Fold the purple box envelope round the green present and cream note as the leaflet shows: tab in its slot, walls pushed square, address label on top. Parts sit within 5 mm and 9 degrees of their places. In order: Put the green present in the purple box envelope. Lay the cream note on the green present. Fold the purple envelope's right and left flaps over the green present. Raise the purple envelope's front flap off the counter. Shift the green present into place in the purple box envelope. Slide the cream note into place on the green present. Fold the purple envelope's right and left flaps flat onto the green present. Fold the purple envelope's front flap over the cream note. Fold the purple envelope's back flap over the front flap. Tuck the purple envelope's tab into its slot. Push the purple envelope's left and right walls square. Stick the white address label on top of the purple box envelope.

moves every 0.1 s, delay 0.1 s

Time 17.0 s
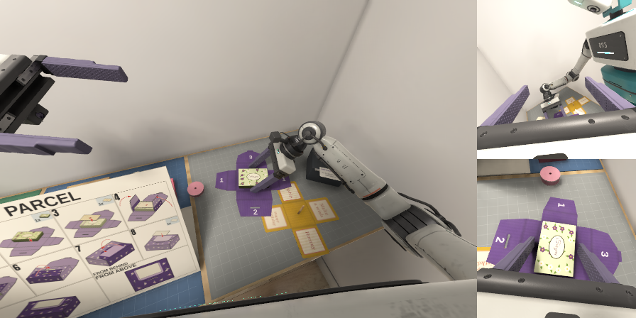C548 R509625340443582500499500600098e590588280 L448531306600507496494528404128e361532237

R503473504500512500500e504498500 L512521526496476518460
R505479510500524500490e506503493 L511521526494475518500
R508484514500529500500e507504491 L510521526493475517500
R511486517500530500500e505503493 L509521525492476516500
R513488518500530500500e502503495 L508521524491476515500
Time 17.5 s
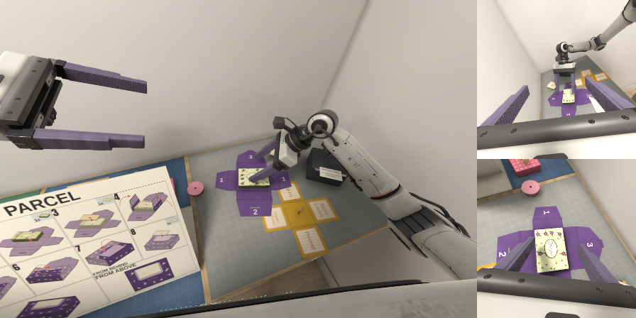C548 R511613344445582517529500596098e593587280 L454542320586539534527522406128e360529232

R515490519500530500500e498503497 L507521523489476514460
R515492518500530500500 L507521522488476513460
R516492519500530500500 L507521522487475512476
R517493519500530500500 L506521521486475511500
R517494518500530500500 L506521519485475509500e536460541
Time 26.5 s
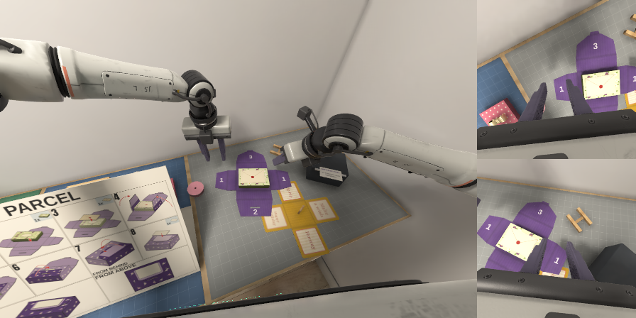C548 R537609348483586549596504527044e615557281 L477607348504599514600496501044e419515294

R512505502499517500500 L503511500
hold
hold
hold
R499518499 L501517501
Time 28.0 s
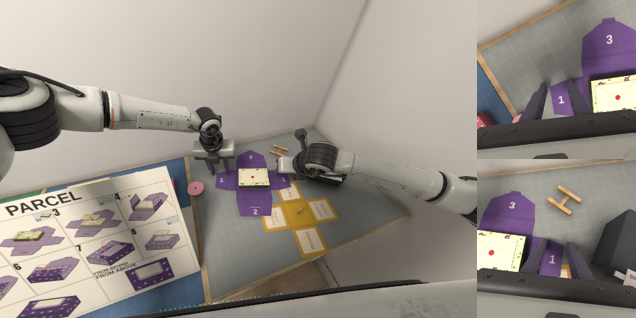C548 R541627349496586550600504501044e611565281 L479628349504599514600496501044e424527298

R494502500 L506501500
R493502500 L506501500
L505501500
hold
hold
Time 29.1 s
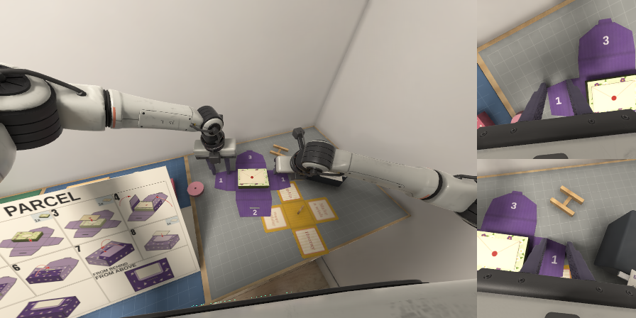C548 R540626348496587550600504501045e610565282 L480627348503599514600496501045e424526298

R504503500 L496502500
R501504500500500501500 L499504500500500499500
R499503501 L502503500
R497501501 L503501500
R496501500 L504501500
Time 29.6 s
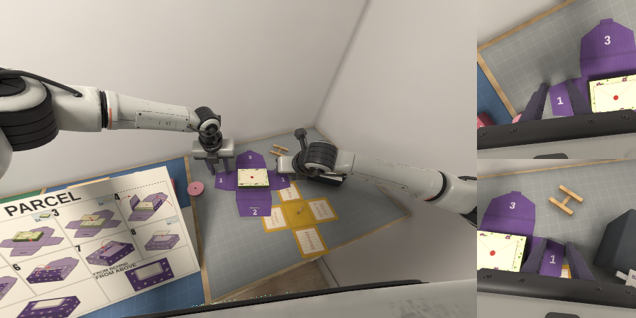C548 R540626348495587550600505501045e611565281 L479628348505599514600495501044e423527298

R495501500 L504501500
R496499500 L504499500
R498497500500500501500 L503497500
R497494500 L503493500
R496491500 L504490500
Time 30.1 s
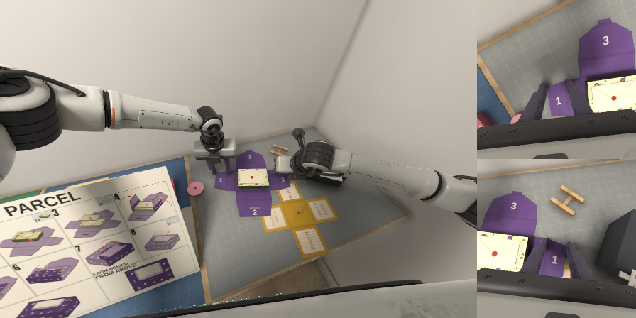C548 R539626348496587550600505501045e610565282 L480627348504599514600496501045e424527298

R495489500 L505490500
R494489500 L506490500
R492490500 L508490500
R491491500e497496506 L509491500
R491493500500500502500 L509493500500500498500e505494500
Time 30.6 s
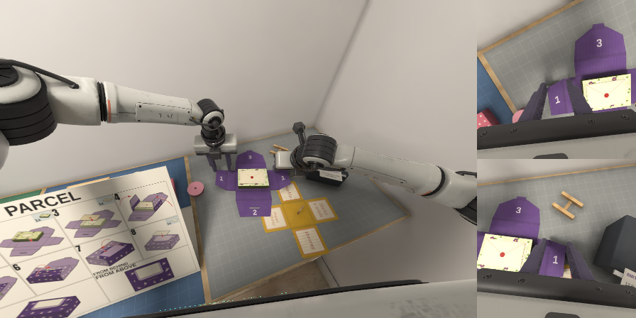C548 R538621348496587550600504501045e609564284 L481622348504599514600496501045e424524297

R491496500500500503500 L509495500500500497500e502494499
R490497500 L509496500e501500500
R492498500500500502477 L508498500500500498477e501501500
R498504500 L502505500
R504511500 L496511500
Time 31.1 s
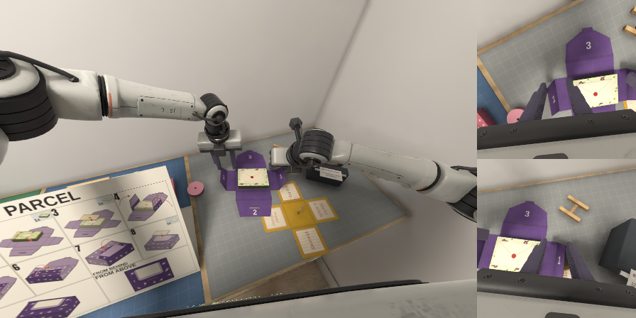C548 R533618348493586550600507501045e608563286 L486619348507599514600492501045e426522297

R505510500 L496509500
hold
hold
R500500500500500500478 L500500500500500500478
hold
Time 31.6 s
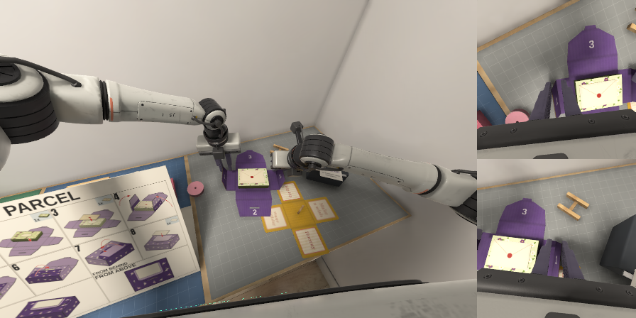C548 R535621348493586550600508501022e608564284 L485622348508599514600492501022e425524297

hold
hold
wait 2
R498494500
R496488500
R492487500
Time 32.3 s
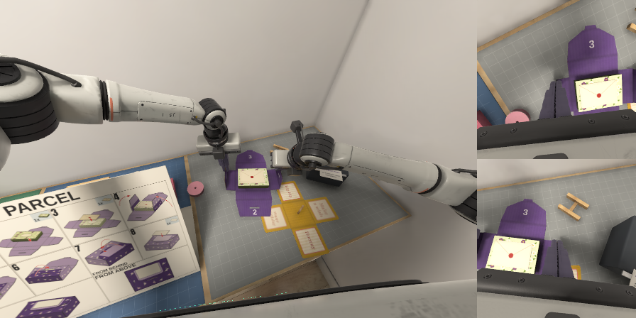C548 R534619348493586550600508501001e608564285 L485622348508599514600492501001e425524297

R489488500
R488491500
R488494500500500500535
R492497500
hold
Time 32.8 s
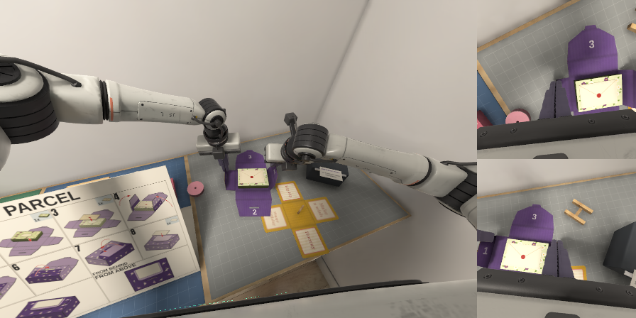C548 R529614348493586550600507501001e604563289 L485622348508599514600492501001e425524297

hold
hold
hold
hold
hold
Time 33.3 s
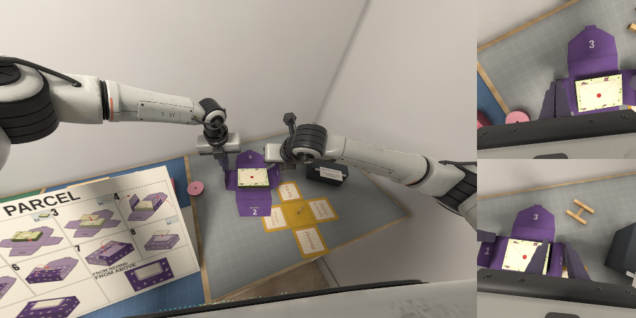C548 R528614348493586550600508501035e604564289 L485622348508599514600492501001e425524297

R499499499500500501500
R494498494502499503500
R489496488504497506500
R487496484505494508500
R485497481506491510500
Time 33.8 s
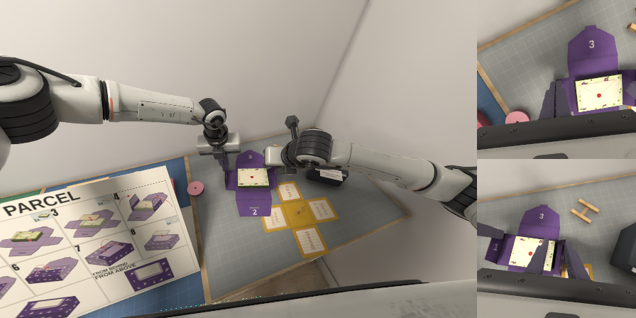C548 R525613345486584553599514505036e605564287 L485622348508599514600492501001e425524297

R485499481505485511500
R486502482504479512500e529488471
R488505487503473512500e530481471
R491506491502470512500e523479477
R495504496501474510500
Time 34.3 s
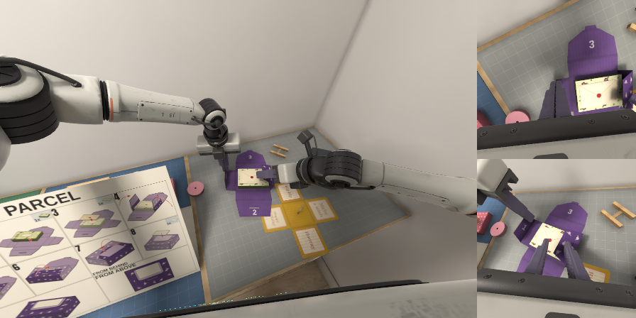C548 R518614336450573546585532542035e619560274 L485622348508599514600492501001e425524297

R498502499500479508500
R499503499499481506500
R499503499500482506500
R498503499500488504500
R499505499
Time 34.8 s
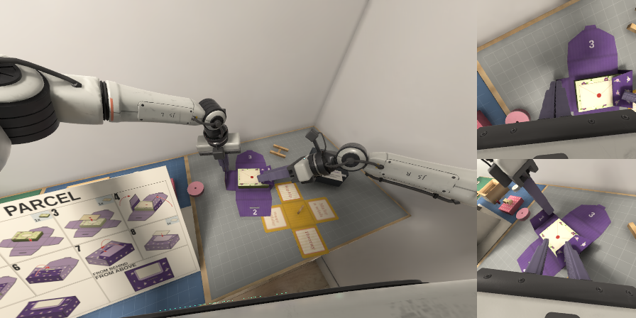C548 R517616335427564523559542569035e622556271 L485622348508599514600492501000e425524297

hold
R499504499
hold
hold
L502495500
L505489500
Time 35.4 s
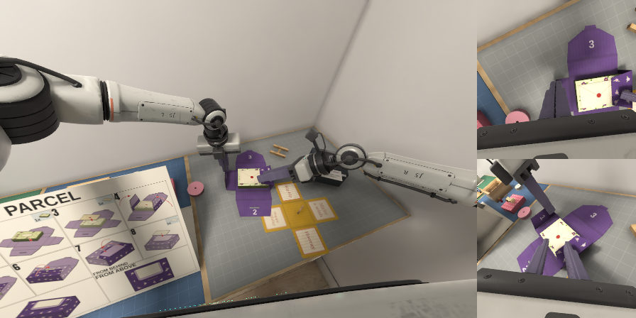C548 R517616335426564522558542570035e622556272 L485622348508599514600492501000e425524298

L508487500
L510488500
L513491500
L513494500500500500540
L509497500500500499540
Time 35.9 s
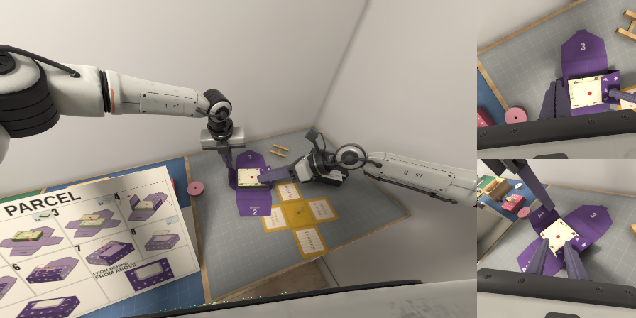C548 R517616335426564522558542570035e622556272 L489616348507599514600493501001e428521297

L504500500500500499540
L501501500500500500540
L500501501500500500540
L499500501500500500540
L499500501500500500539
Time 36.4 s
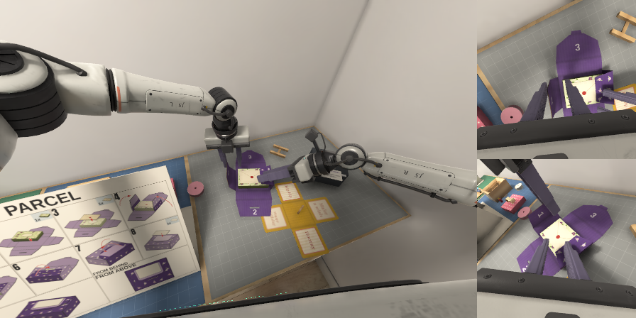C548 R517616335426564522558542570035e622556272 L491615348507599514600492501041e430521298

hold
hold
hold
L501501500
L508501501
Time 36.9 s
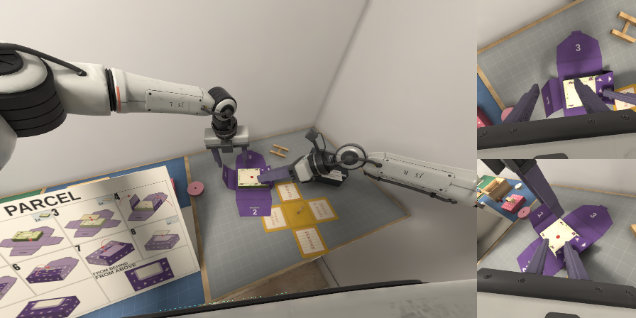C548 R517616335426564522558542570035e622556272 L491615348507599514600492501080e430521298

L514501502
L516498503501500501500
L516496505503500501500
L518496504504500502500
L519499502505500503500
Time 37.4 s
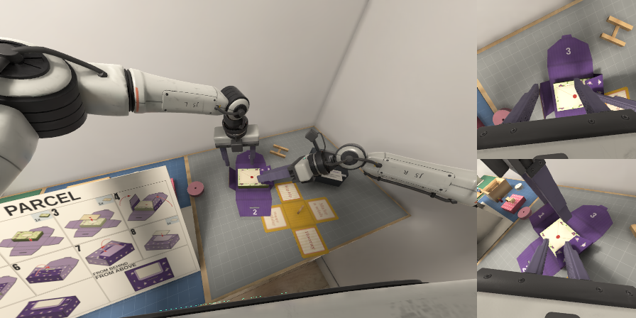C548 R517616335426564522558542570035e622556272 L499614350506598516600494501080e436522298

L518502501505500503500
L516504501505500503500
L514507501504500502500
L511509500503500502500
L507510500
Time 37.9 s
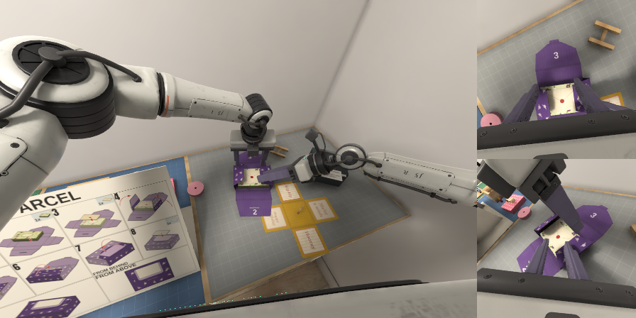C548 R517616335426564522558542570035e621556272 L507616350500597525600499501080e447521297

L504510500e503509501
L501509501e499511502
R499502496500499500509 L500509500e497511502
R498493486504493498500
R497485473508485495500
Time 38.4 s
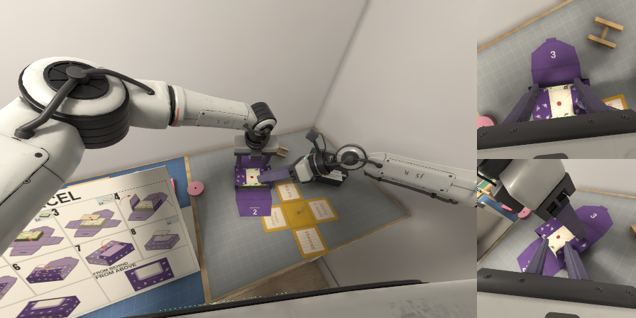C548 R517616335426564522557542571036e622556271 L509620350499597526600500501080e450526298

R494485469512480494500
R490493468514477494500 L500504500500500499500
R488499469516476495500
R487503470516476497500
R487508471516476499500
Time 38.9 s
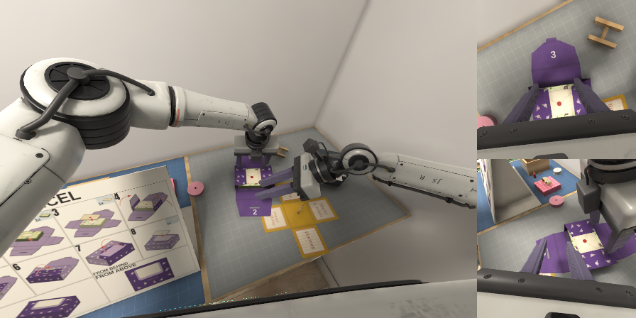C548 R512611317427568510525514596044e624554270 L509620350499597526600501501080e450526298

R488510474515477500500
R493507485509486500500
R498502495503495500500
hold
hold
